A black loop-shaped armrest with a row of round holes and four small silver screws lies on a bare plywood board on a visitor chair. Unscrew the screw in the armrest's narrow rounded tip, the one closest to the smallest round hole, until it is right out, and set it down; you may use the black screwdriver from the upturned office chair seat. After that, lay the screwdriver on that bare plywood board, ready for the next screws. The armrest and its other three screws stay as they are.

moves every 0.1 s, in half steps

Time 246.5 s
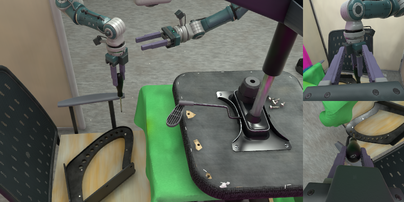C547 R468699468500600500439500421032e424637503 L488663476409498458458500591040e588633510

R474382498502538501500e471452485
R486382502501540498500e476438476
R501380506501540498500e483424469 L496502499
R520382510500540500500e497416465 L483510492501502498500
R530386513502538501500e510410465 L467520487501504498500
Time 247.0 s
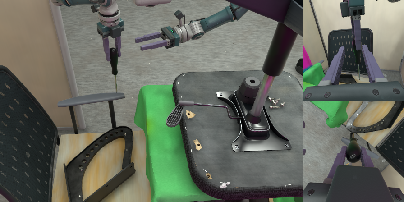C547 R466669469500600499417500445032e419622497 L487663475409499458458500591040e587634509

R531404512503532500500e515416471 L448520485501504498500
R525428510501524498500e512428481 L436514488501504498500
R515460507501514498500 L437508487
R508482503 L445504483
L457502484
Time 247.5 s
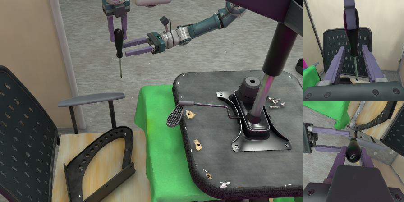C547 R471654471500600500408500460032e421608493 L472666472408500461461500592040e575639503

L470500487
L483500492
hold
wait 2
L500500500500500500460
hold
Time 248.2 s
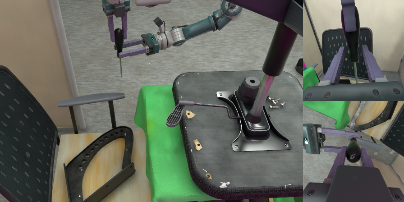C547 R471654471500600500408500460032e422608493 L468666470408500461461500592040e572640502

hold
hold
hold
hold
hold
